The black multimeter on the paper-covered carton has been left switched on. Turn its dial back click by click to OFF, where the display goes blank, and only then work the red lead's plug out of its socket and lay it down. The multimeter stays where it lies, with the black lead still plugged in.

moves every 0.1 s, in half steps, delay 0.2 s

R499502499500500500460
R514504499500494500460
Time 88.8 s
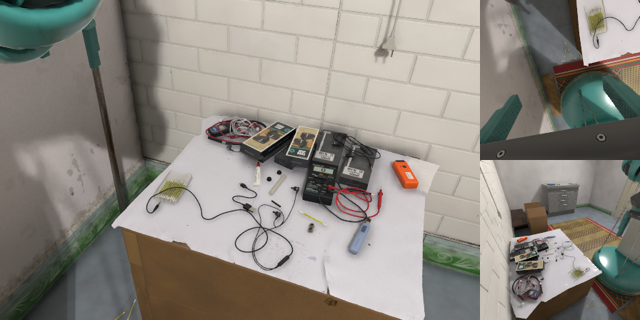C536 R419573429500600500593500463110e419516375

R537508501501486499460
R568516502501476496500
R592524502500466494460
R608526503500462494460
R615526504501460493460
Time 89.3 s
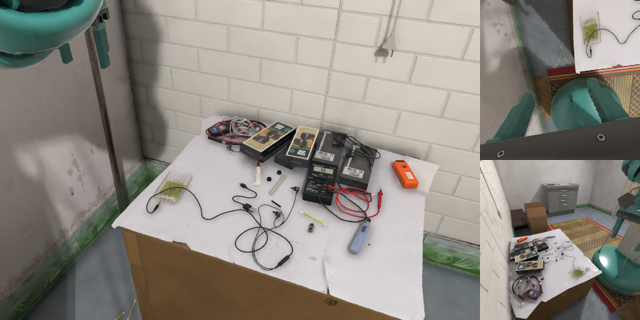C536 R429575430501600501597499476061e421517375

R614524505501460493480
R612524507501458493500
R612526507501458493500
R614526505503458494500
R612526504503458494500
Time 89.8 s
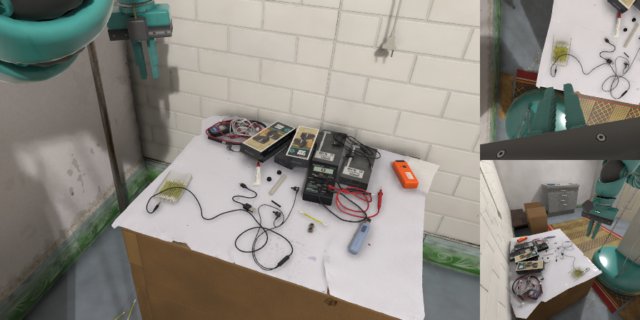C536 R459582431506600502599494513012e434523379

R612526504501460493500
R611526505501460493500
R611526505501458493500
R611524505503458494500
R612524507503460494500
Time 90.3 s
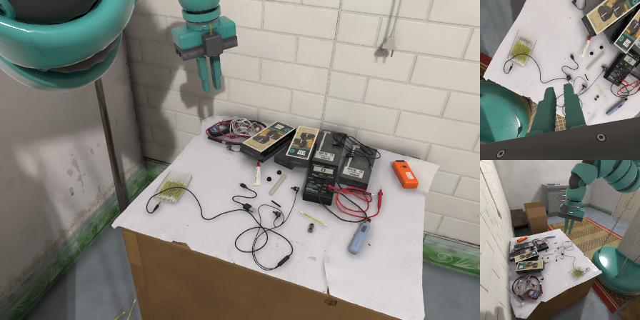C536 R489588433509599506587489548012e453530382

R612524507503460494500
R612524507504460493500
R609524507504458493500
R609524507503458494500
R609524507503458494500
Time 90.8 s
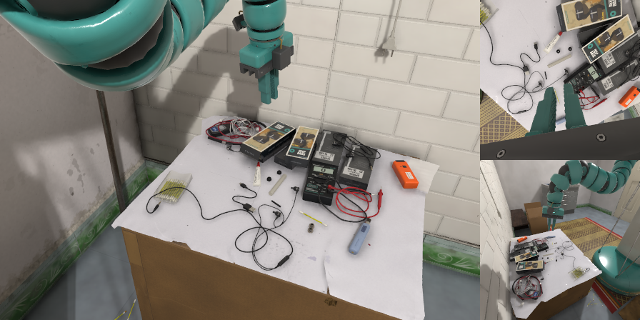C536 R519595435512599511562484576012e478535383

R612522509504460493500e619476484
R592520505503464494500
R570510503501474496500
R540506503503484497500
hold
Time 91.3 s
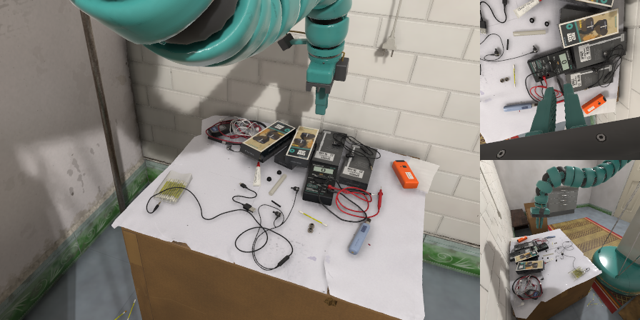C536 R547602437511598516531481593012e508532380

hold
hold
R500500500
hold
hold
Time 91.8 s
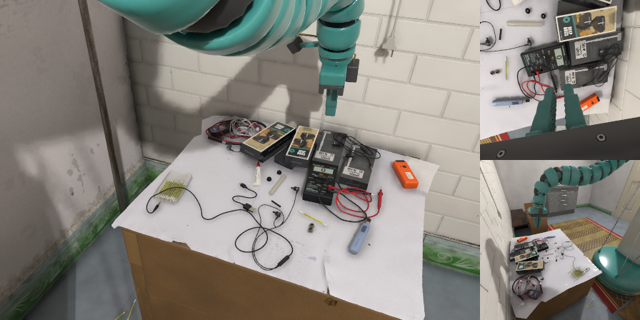C536 R550602437511598517527480594012e514530380

R497508500e499508501
R497520500e499520501
R497534500e501532501
R499546499e503540500
R499550499e503542500
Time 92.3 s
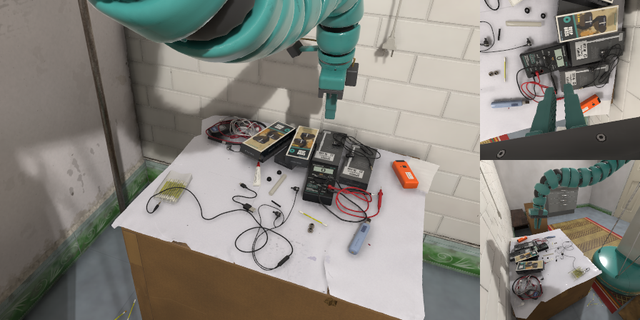C536 R550604438511598518527480594012e514532380

R499544499e503538500
R499540499e503538500
R499540499e500540500
R499538499e500538500
R499538499e501536501
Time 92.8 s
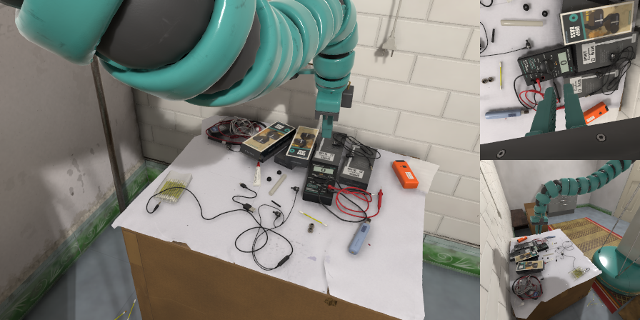C536 R550617438511598517527480594012e515542380

R499534499e501534501
R499534499e501534501
R499536499e501534501
R499534499e503532500
R499536499e501536501
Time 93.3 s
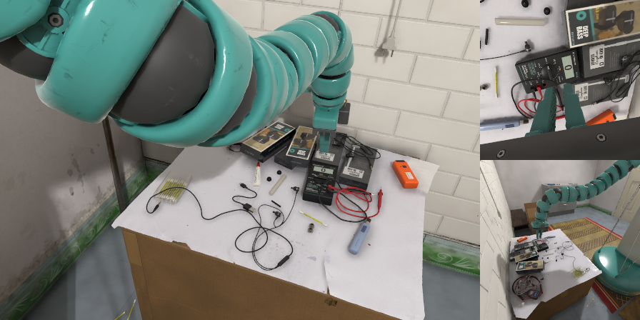C536 R550627437511598517527480594012e514552380

R500536500e501536501
R499532501e501534501
R499524499e497532500
Re497520500
hold
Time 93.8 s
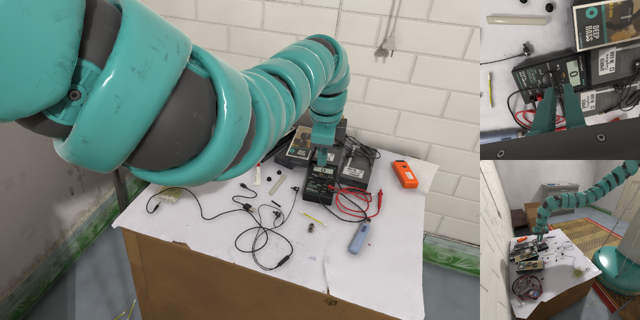C536 R550636437511598517527480594012e515562380

hold
hold
hold
R500518497500502500500
R501532496
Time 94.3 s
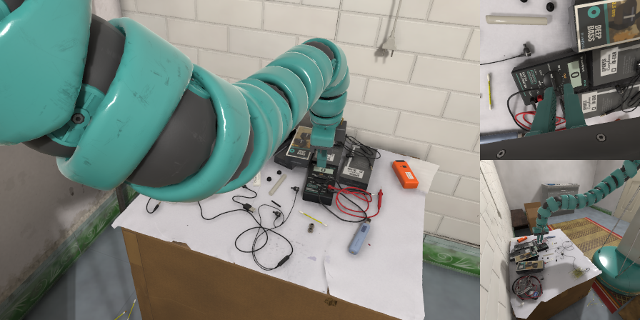C536 R550637437511598517527480594012e514565379

R501538496500502500500
R503532497
R503526497
R499522499
R496518499
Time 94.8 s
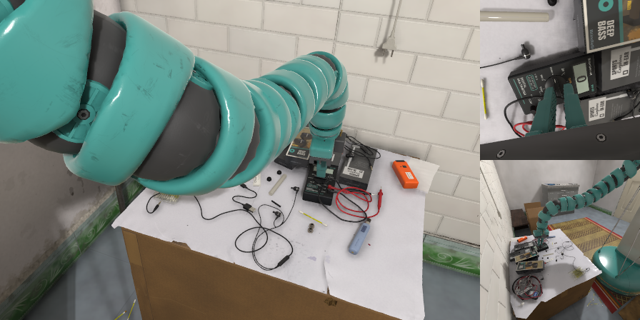C536 R551644437512598517528480594012e516566379

R499512501
R500508500
hold
hold
R499506499503518503500
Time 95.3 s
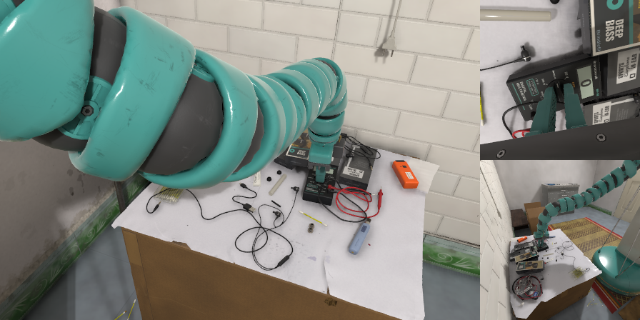C536 R551647437511598517528480594012e518567380

R500506500506548508500
R500508500509572511500
R499506499509582514500
R499506499509578514500
R499506499508562510500
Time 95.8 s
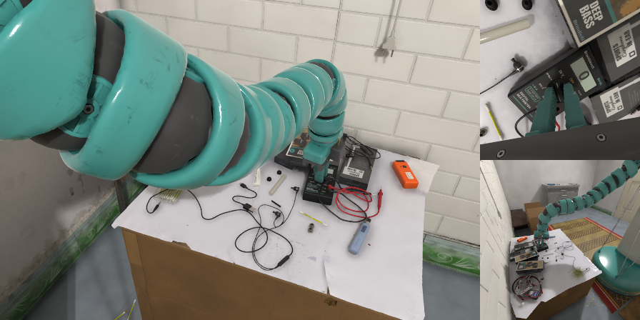C536 R551647437512598517561479576012e516570380

R499506499506556508500
R500508500509564511500
R500508500511576512500
R499508499511582515500
R499508499509580514500
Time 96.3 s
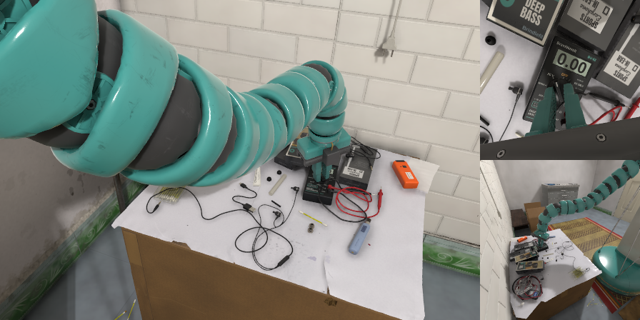C536 R551647436511598517595484526012e514572380

R501508499509572511500
R500508500506554508500
R500508497504530504500
hold
hold
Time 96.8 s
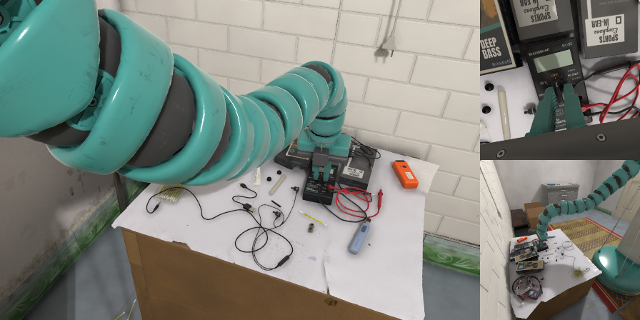C536 R551647436511598517594495466012e514573380

R499488499
R500478494500500500520
R506478484502496504500
R518488474503494508500
R524498465503494511500
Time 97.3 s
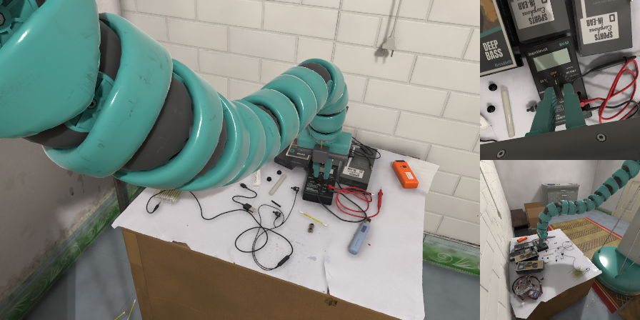C536 R551645436511598517593496464012e512574380

R522502466505492512500
R518504474505494510500
R513506482503496505500
R505504491
hold
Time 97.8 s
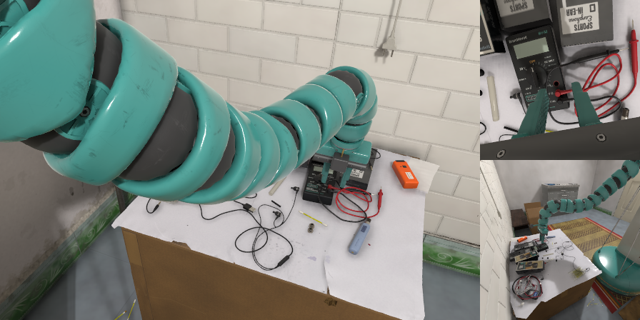C536 R556644428501598521595505470032e520574373

R499500499
hold
hold
R499508501
R499514501501500501500
R500514500
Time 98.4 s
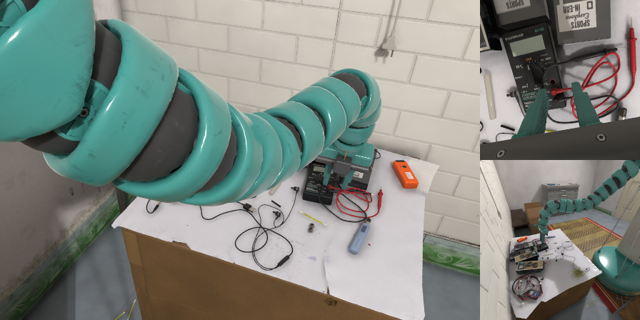C536 R557645427500598522595506471032e521575372

R501512499
R501512499
R499512499
R494510500
R492510500
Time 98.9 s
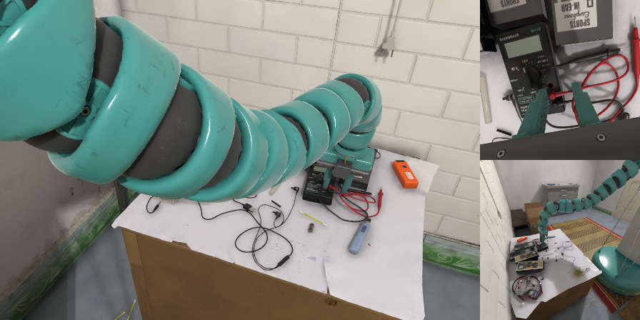C536 R558648427499598522595507471032e523574371

R492508500
hold
hold
R494506500500500500468
hold
hold
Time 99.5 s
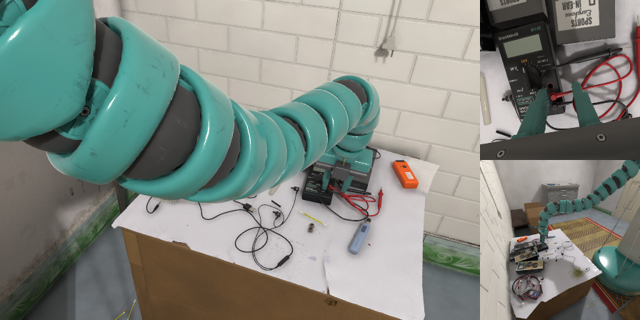C536 R557649428500598522595507471032e522575371

hold
hold
hold
hold
hold
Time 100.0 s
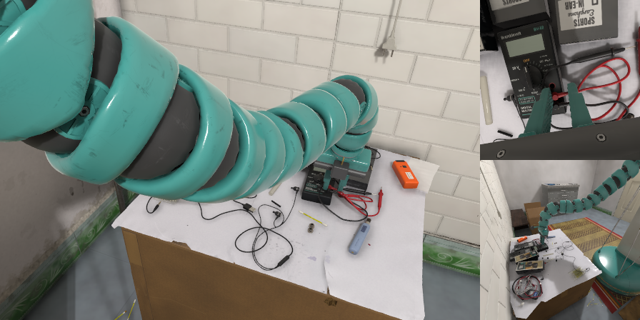C536 R556648428500598522595507471022e522575372

R500504497498500493500
R501502499493500481500
R500502500490500469500
R499502501488500465500
R496504499491500468500
R497506500493500475500
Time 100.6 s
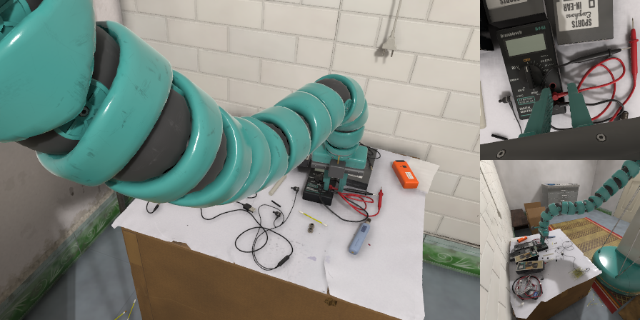C536 R557648428511598518596495471022e515578373

R497508500495500485510
R499508499498500493505
R499508499
R499506499
hold
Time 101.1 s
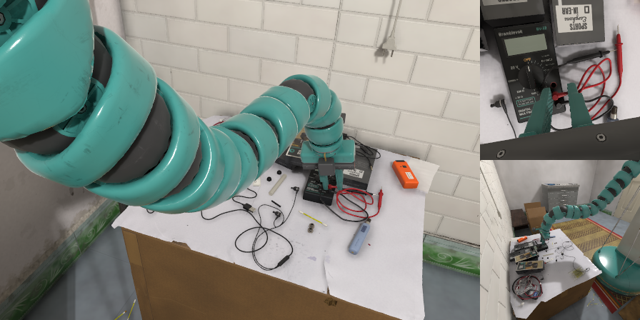C536 R556647428528595513593477472021e505582375

R496508499
hold
hold
R497508500502500507500
R497510500505500521500
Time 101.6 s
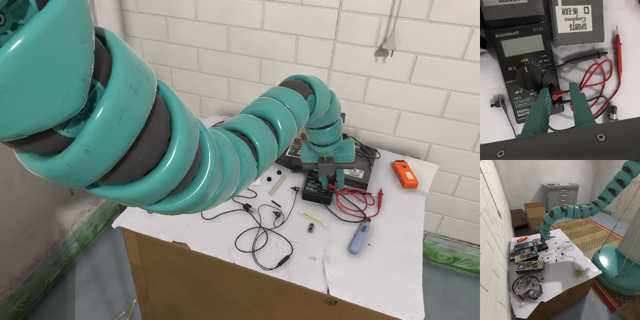C536 R556647428528595514593476472026e505582375

R497512500509500532500
R497512500510500536500
R499510499509500529473
R496510499507500517500
hold
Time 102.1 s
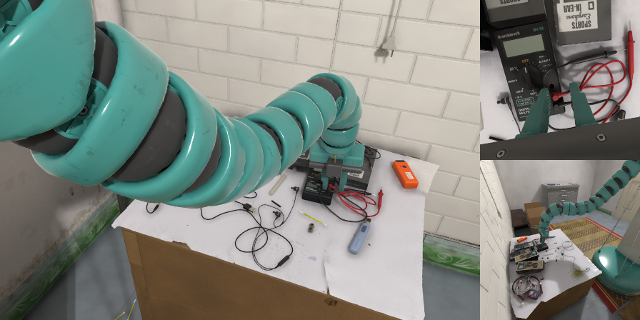C536 R557648428510598518596496471027e516577373

hold
hold
R494508500
R494506500497500495500
R493504499493500481500
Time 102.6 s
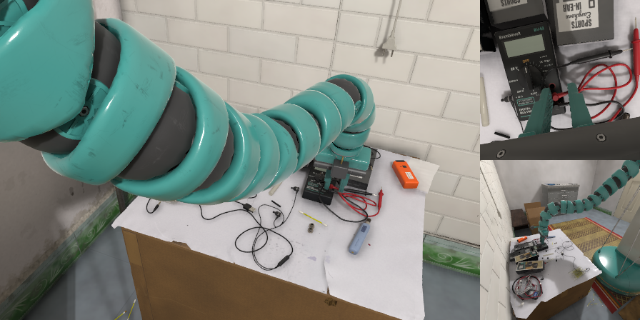C536 R557648428503598521596503471022e520576372

R494502500490500472500
R496502499490500469500
R497502500490500467500
R499504499490502467500
R497508500491500474500
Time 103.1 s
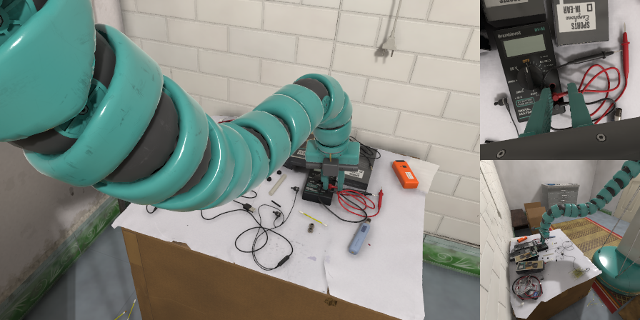C536 R557647428523596515594482472022e510580374

R499510499496500486500
hold
hold
R499510499499500499510
R499508499499500499505
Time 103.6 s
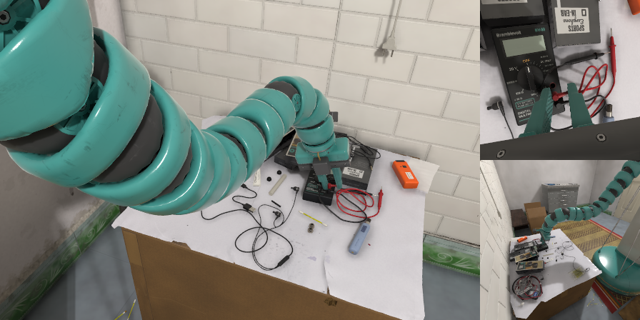C536 R556647428537592511590467473022e501583376

R499506499
hold
hold
R499510499
R500514497505500507500
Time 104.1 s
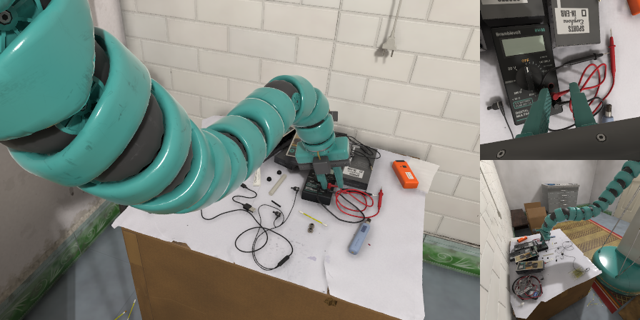C536 R556646428537592510590467473026e501583376

R500516497508500521500
R500518497510500533500
R500518497510502536500
R500516497509502529474
hold
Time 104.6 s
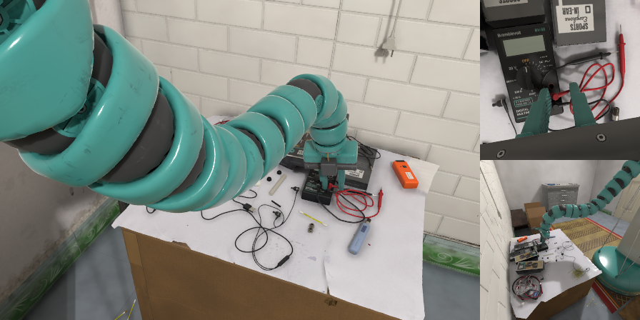C536 R557647428520597516595485471027e508581375

hold
R496510499500500500500
hold
R497510497
R497508497497500495500
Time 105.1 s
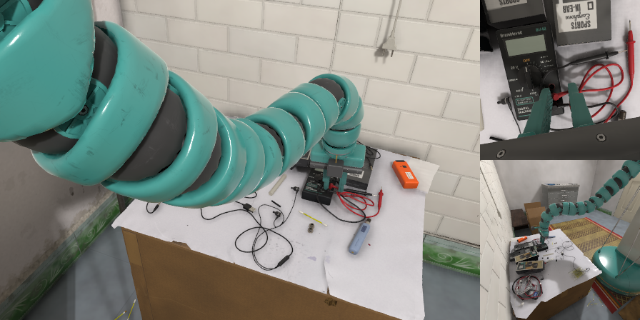C536 R557648428511598519595494471023e515578373

R497504497493500483500
R497504497491500474500
R496502499491500471500
R496502499490500472500
R496504499490500472500
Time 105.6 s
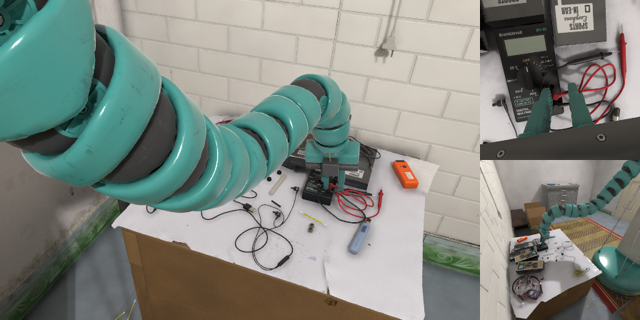C536 R557647428524596515594481471023e509580374

R497504500493500478500
hold
R499508499500500497500
hold
hold
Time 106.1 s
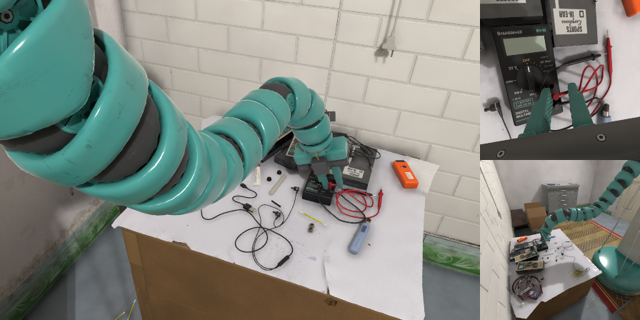C536 R557646428540591509589463473022e499584376

R496496499502498507500
R493492499504498514500
R494486500505496521500
R496488499504496525500
R497488497506496524500
R497490500504496520500
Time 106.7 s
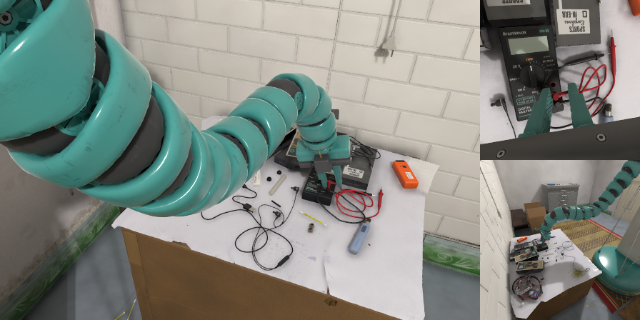C536 R556645428534593512592470474022e502582375

R499494501503496511500
hold
R499498499500500500500
R500498500
R500500500
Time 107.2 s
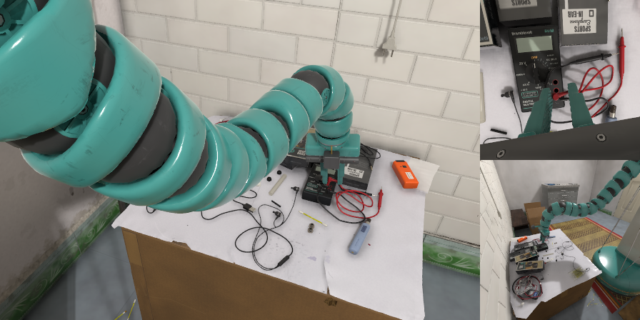C536 R555643428518597516596486476022e509579374

hold
R517502496503506505500
R535502497506510511500
R548504497506514514500
R548510497505514515500
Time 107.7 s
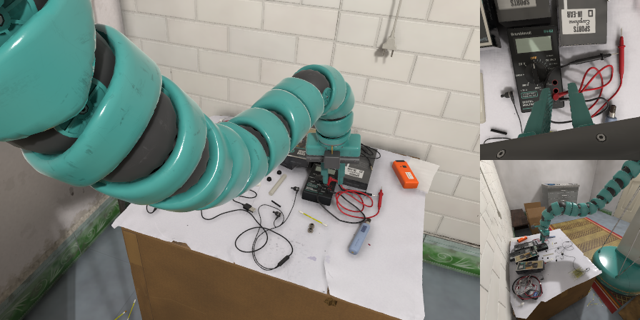C536 R557643428517597516596487474022e511578374

R541520496505512512500
R524530494506508508500
R508534497
R500536497
R497526500
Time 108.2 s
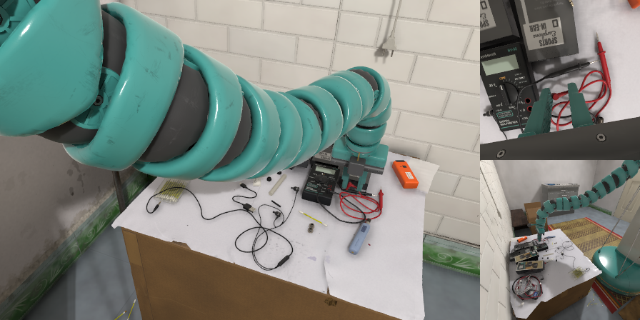C536 R568647427508598519593499464022e528570374

R499516501
hold
hold
R499502499
hold
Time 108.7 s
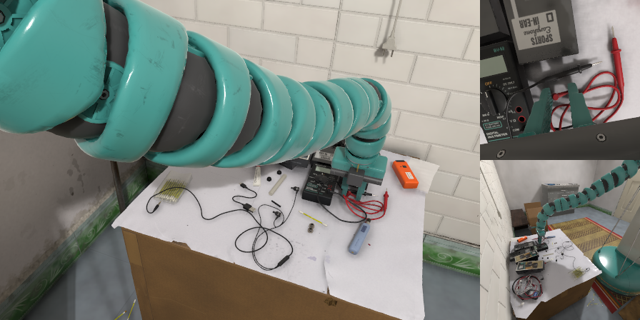C536 R568653427508598519593500464022e530569375

hold
R499502499500502500510
R499502499500502500509
hold
hold
hold
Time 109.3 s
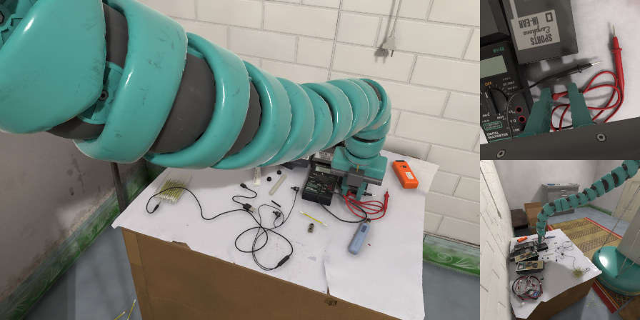C536 R568653427508598520593500463022e530569375

R500500500
R500492500
R499478501
R496458499
R494434495500498500500e484496488
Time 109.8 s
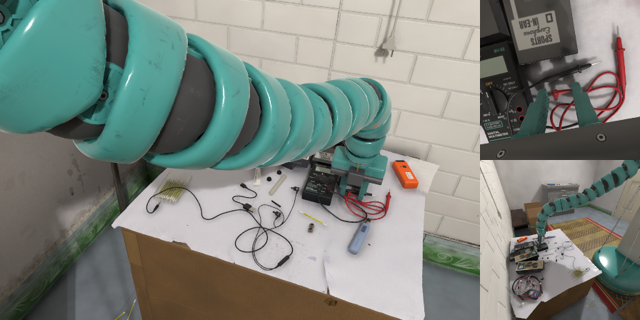C536 R568652427508598519593500463031e530569375

R485422487499498501539e474490487
R480412480e463484491
R475420474e454484494
R476438470
R482460478e468492506
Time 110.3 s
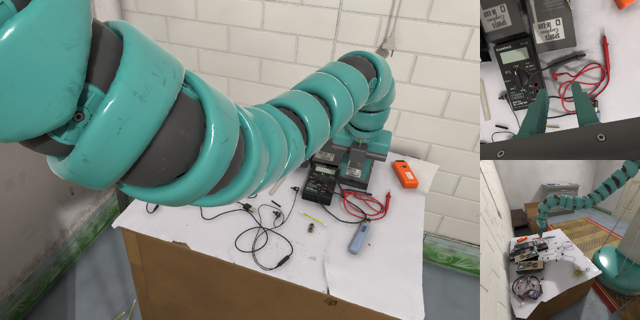C536 R565634424507598520593500464031e522570372

R489486488
hold
R500500500
hold
R499500499
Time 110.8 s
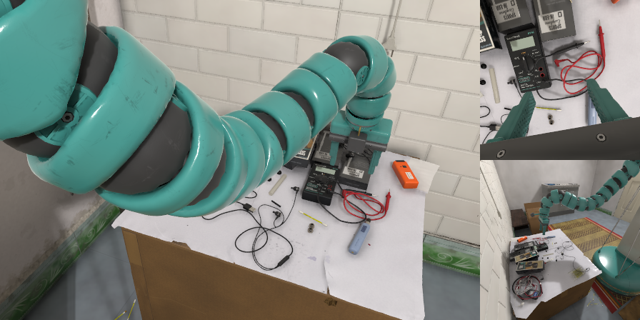C536 R562626420507598519593500464070e516569371

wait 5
R497500500
hold
hold
R499500499
hold
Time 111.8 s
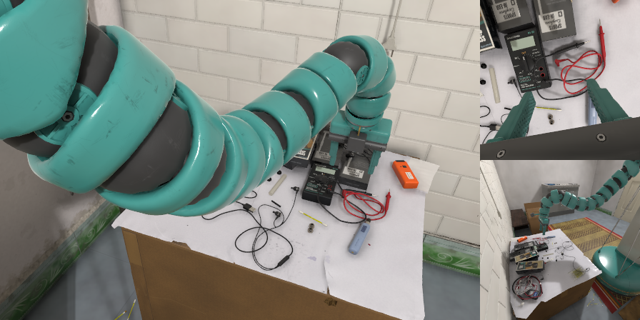C536 R562626420507598519593500464070e516569371

hold
hold
hold
hold
hold
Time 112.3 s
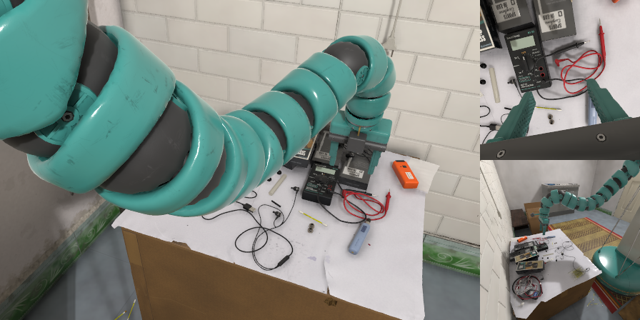C536 R562626420507598519593500464070e516569371

done
